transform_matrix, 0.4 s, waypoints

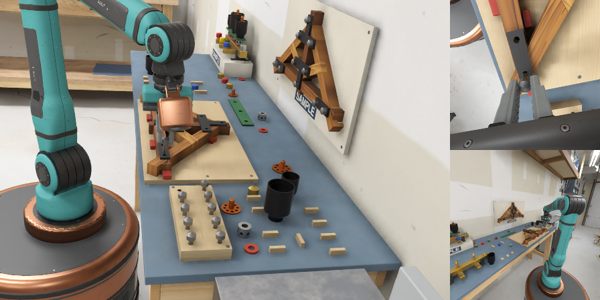R 257 -404 95, 0 0 -100, 98 -22 0, 16. Base. Camera -62 -1352 560, 41 80 -44, 91 -40 10
matrix: 0.218 0.976 0.000 0.257 0.976 -0.218 0.001 -0.404 0.001 0.000 -1.000 0.095; gripper: 0.016
base: 0.000 0.000 0.000

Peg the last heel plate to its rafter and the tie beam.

matrix: 0.218 0.976 0.019 0.257 0.976 -0.218 0.000 -0.404 0.004 0.019 -1.000 0.089; gripper: 0.000
